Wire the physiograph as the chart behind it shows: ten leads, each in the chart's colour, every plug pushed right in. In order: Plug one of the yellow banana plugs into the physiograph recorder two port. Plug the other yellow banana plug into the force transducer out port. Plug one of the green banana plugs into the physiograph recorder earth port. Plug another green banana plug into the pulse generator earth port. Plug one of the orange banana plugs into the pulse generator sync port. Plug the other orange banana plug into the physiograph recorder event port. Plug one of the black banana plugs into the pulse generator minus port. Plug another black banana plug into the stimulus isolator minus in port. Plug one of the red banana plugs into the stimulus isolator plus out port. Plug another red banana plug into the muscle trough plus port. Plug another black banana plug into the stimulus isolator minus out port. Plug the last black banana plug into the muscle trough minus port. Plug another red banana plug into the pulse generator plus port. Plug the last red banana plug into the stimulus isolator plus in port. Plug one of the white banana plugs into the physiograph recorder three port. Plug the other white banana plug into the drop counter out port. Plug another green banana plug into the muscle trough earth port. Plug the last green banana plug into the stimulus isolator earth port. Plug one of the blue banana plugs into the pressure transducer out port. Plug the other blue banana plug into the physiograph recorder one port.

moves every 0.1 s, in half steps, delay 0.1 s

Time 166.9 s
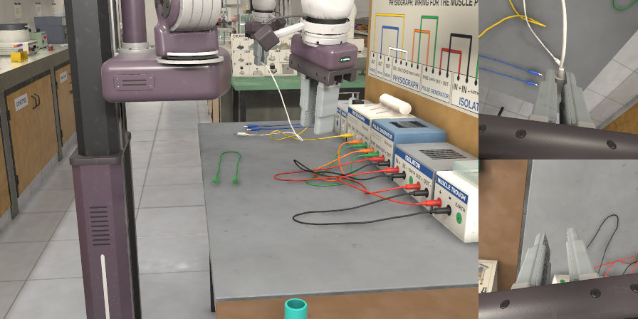C516 R529542450497598518450483585024e502438481 L522546677496599511403499475011e497435641

L597570437498590498500
L593572437496590498500
L593576437496592500500
L590578441496592500500
L590582445496592500500
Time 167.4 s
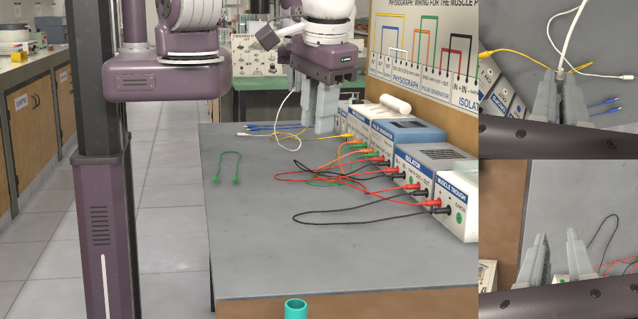C516 R529542450497598518450483585024e502438481 L547565661503600509416498554011e518449639

L589586451496592500500
L588590461498592496500
L583586472499582492500
L570576487501560492500
L551560497501536494500
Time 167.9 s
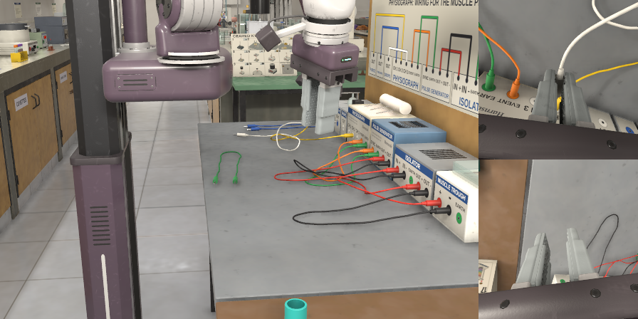C516 R529542450497598518450483585024e502438481 L569588651509600502478500598011e534472638

L534542501500518496500
L518522502
L506508501
hold
hold
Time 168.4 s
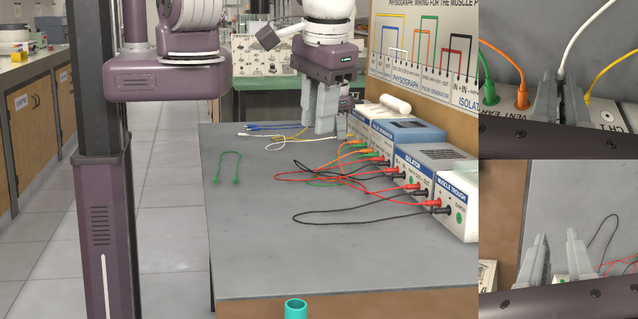C516 R529542450497598518450483585024e502438481 L576596651511599501489500599011e536479638

hold
hold
L508504503
L516510504
L516508504
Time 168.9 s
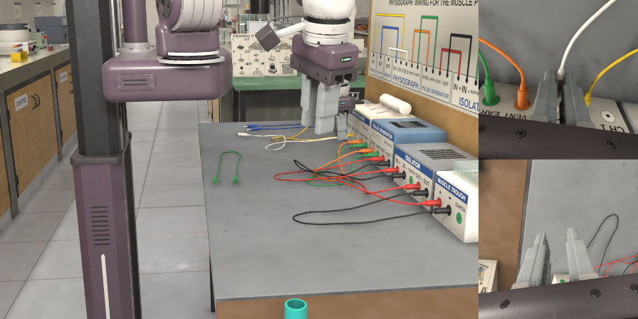C516 R529542450497598518450483585024e502438481 L577596651511599501489500599011e537481638

L512502503
L508498503
L508498501
L512498501
L516498502
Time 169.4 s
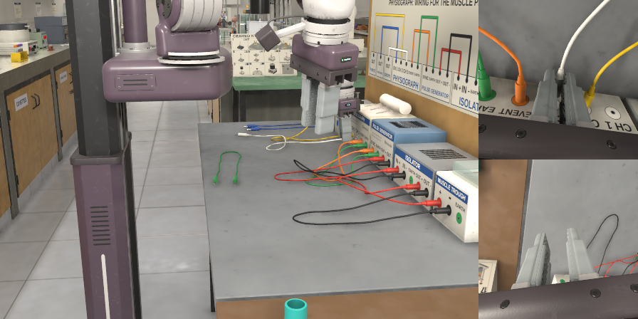C516 R529542450497598518450483585024e502438481 L580597652510599501489500599011e538483638

L524498504500500496500
L530498505
L536498506
L532500505
L522500504
